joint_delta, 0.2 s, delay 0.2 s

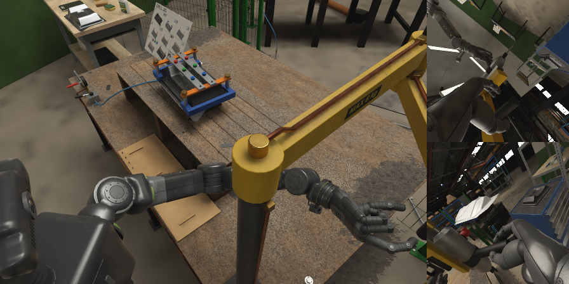R joints 95 32 -79 69 -94 28 -98, 698 -64 565, 26 92 -29, 96 -27 0, 21, tips 16 30 124, 21 63 125, 5 68 125, -12 62 122, -28 64 109. L joints 55 38 -29 87 99 -25 -135, 674 215 547, 97 -4 25, 5 100 0, 62, tips 15 -9 125, 24 -85 126, 6 -85 126, -10 -40 66, -22 -39 60. Torso joints 380. Base. Camera 356 -96 1090, -14 67 -73, 99 15 -5

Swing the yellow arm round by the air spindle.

R501501498502496500506532t499480499i499517500m500516500r500519500l500517500 L546442512401523461430501t500500500i500500500m500500500r500500500l500500500 B500500500
